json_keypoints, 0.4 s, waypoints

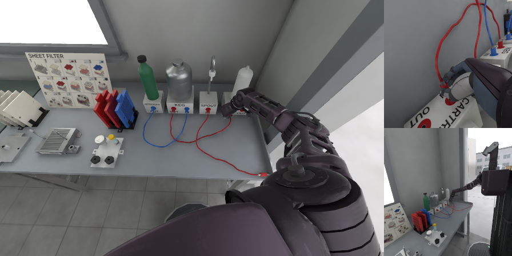R 496 -412 866, 24 -51 -83, 23 86 -46, 10, tips 13 27 104, 20 49 105, 5 50 104, -8 36 47, -18 35 43. Base. Head -22 56. Camera 114 -29 1485, 52 -21 -83, -38 -93 0
{"arm": {"points": [467.1, -350.5, 965.3, 492.8, -424.4, 873.2, 499.9, -398.7, 859.4], "thumb": [12.5, 27.1, 104.0], "index": [20.0, 49.5, 105.3], "middle": [4.7, 49.9, 104.4], "ring": [-8.1, 36.0, 47.2], "little": [-18.4, 35.2, 42.7]}, "base": [0.0, 0.0, 0.000], "head": [-0.386, 0.982]}

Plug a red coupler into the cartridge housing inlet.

{"arm": {"points": [463.0, -349.5, 964.3, 490.4, -419.5, 870.3, 495.1, -402.4, 861.0], "thumb": [12.4, 45.7, 97.1], "index": [17.6, 39.3, 101.4], "middle": [4.3, 39.0, 98.6], "ring": [-8.2, 35.2, 47.9], "little": [-18.1, 35.2, 42.6]}, "base": [0.1, -0.1, 0.000]}
